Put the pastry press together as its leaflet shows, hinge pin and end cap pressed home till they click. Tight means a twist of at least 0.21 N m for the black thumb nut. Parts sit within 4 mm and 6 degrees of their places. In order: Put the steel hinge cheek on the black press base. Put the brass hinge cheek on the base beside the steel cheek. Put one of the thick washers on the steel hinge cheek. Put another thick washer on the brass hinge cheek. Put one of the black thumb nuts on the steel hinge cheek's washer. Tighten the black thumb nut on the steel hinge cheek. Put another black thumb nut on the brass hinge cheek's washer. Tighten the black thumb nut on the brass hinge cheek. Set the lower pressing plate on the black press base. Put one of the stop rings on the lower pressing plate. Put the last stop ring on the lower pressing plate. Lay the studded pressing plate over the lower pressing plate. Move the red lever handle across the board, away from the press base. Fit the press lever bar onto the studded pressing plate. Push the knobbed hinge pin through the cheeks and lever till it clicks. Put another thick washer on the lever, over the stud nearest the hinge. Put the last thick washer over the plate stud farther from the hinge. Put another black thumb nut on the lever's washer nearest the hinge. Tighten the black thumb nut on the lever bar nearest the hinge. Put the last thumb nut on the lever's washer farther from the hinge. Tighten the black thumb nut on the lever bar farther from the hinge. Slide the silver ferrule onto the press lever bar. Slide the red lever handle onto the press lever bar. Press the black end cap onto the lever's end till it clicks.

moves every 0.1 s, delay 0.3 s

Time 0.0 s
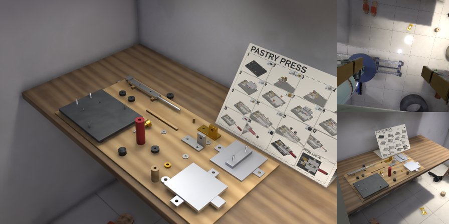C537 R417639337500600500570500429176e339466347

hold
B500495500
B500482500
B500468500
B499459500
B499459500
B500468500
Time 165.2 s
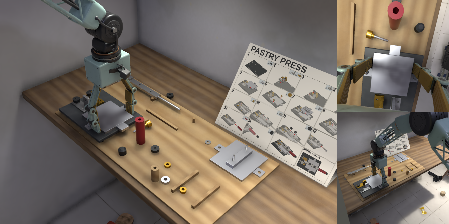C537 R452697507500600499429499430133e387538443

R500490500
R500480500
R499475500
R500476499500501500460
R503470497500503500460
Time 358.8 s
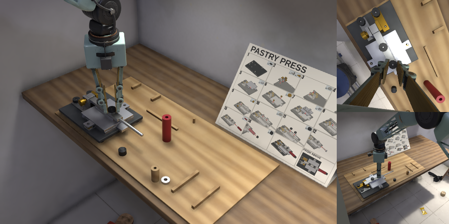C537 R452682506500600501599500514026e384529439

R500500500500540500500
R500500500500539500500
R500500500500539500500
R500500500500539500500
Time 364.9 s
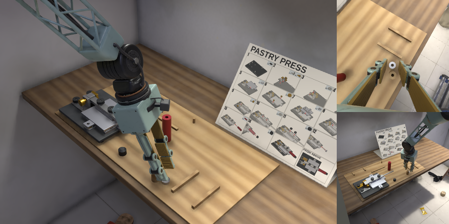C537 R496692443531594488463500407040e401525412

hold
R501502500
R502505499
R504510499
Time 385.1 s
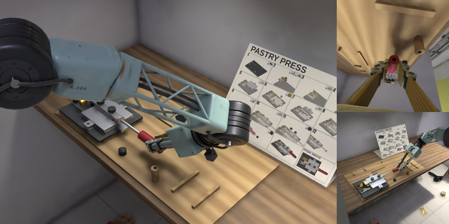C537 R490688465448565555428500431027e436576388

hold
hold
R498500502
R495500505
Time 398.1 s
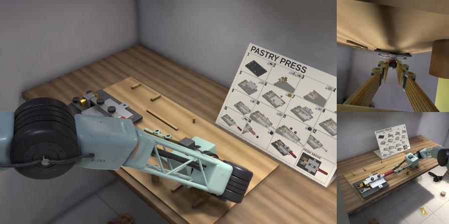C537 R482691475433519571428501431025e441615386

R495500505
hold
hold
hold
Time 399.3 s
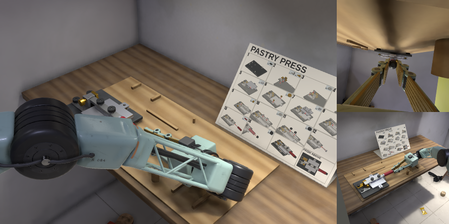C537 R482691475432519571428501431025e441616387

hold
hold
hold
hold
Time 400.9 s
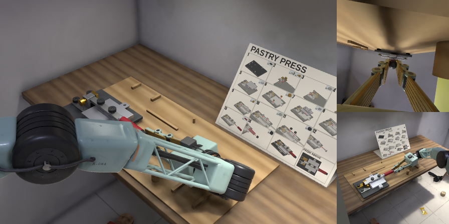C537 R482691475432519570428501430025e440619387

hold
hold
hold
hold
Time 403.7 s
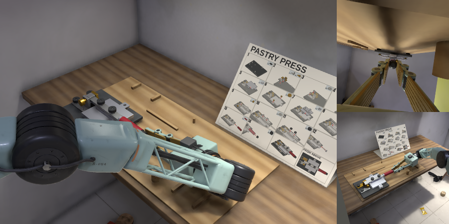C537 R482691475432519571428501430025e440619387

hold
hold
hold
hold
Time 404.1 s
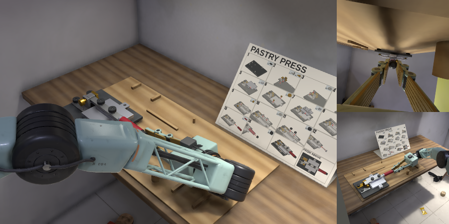C537 R482691475432519571428501430025e440619387

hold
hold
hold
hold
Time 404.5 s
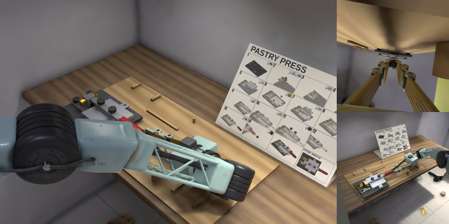C537 R482691475432519571428501430025e440619387

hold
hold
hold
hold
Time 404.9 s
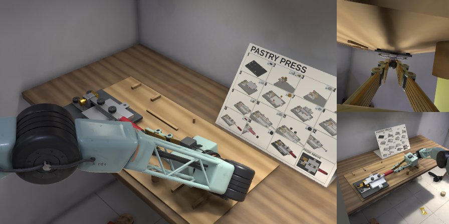C537 R482691475432519571428501430025e440619387

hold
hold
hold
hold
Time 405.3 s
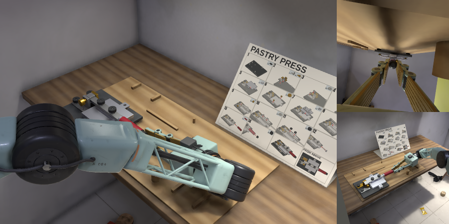C537 R482691475432519571428501430025e440619387

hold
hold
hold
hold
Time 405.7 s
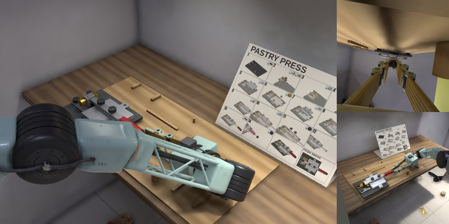C537 R482691475432519571428501430025e440619387

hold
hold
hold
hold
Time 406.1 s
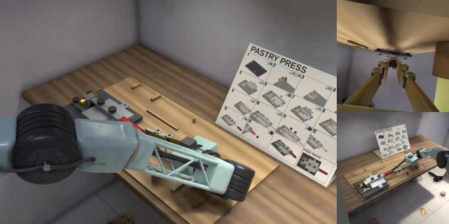C537 R482691475432519571428501430025e440619387

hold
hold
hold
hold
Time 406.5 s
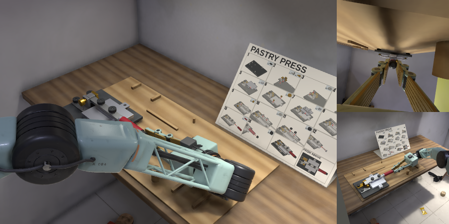C537 R482691475432519571428501430025e440619387

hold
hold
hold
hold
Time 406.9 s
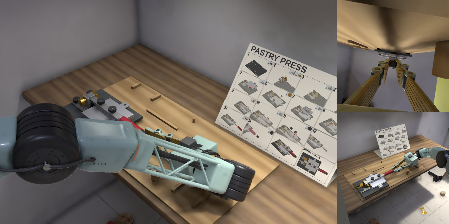C537 R482691475432519571428501430025e440619387

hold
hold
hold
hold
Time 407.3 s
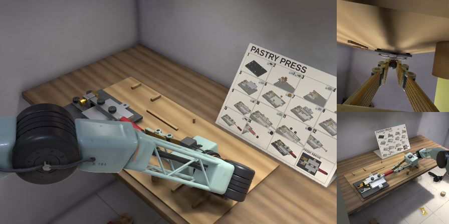C537 R482691475432519571428501430025e441619387

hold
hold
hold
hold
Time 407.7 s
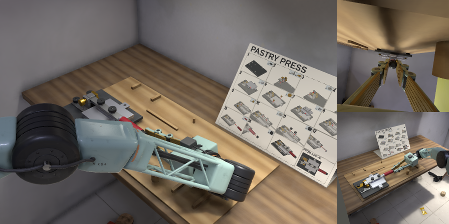C537 R482691475432519571428501430025e441619387

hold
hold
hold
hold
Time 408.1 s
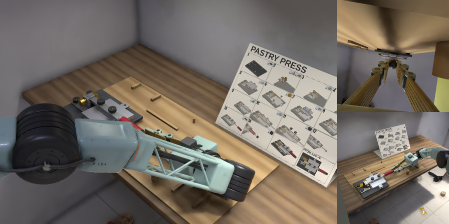C537 R483691475432519571428501430025e440619387

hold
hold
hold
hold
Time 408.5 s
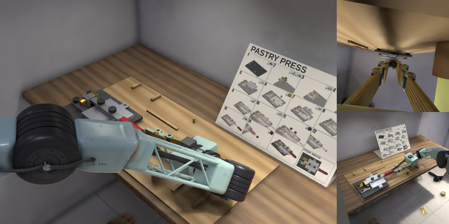C537 R483691475432519571428501430025e440619387

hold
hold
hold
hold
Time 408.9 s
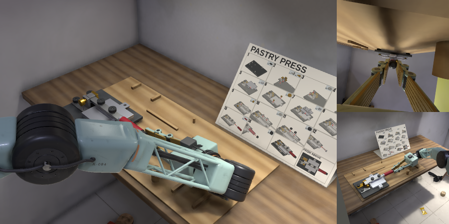C537 R483691475432519571428501430025e440619387

R503499498500501500515
hold
hold
hold
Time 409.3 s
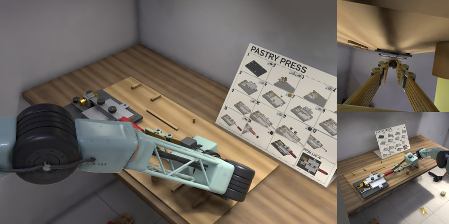C537 R483691475432519571428501430025e441619387

R499500501
hold
hold
hold
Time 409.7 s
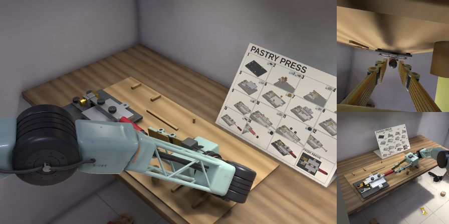C537 R483691475432519571428501431040e441619386

hold
hold
hold
R507498494
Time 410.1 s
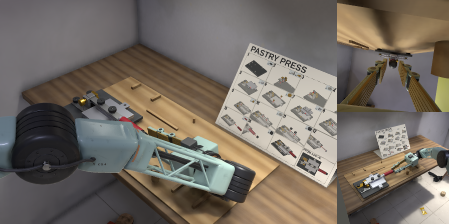C537 R483691475432519571428501431040e441618386

R512494487
R513488486
R510480490
R511471489
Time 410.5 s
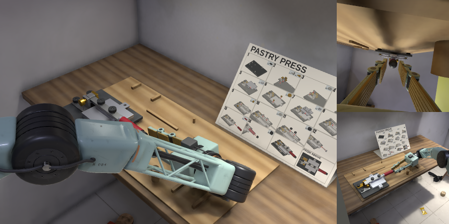C537 R484690474432519571428501431040e441619385

R513462486
R514460485
R511464487
R508474491
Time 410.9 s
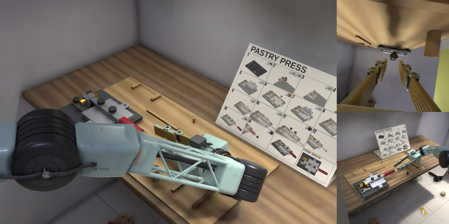C537 R488684469432519571428501431040e442618382

R505484494
R502494498
hold
hold
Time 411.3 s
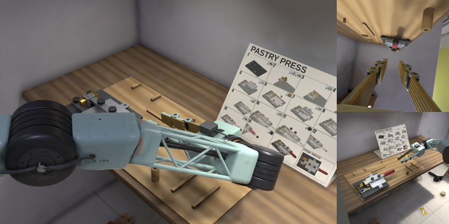C537 R494668463433520571428501431040e443611378

hold
hold
hold
hold
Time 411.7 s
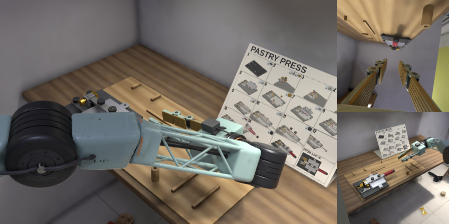C537 R495665463432519571428501431040e443611377

hold
hold
hold
hold
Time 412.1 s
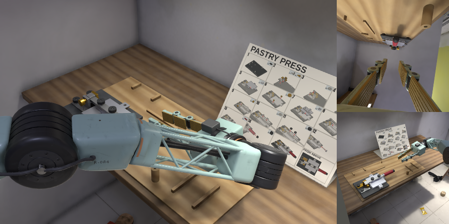C537 R495665463432519571428501431040e443611377

hold
hold
hold
hold
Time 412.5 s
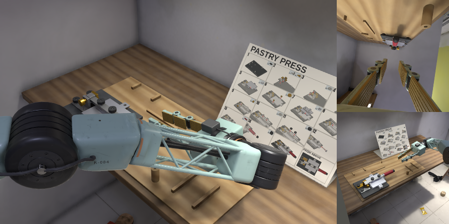C537 R495665463432519571428501431040e443611377

hold
hold
hold
hold
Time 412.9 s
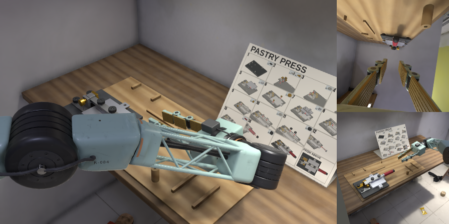C537 R495665463432519571428501431040e443611377

done
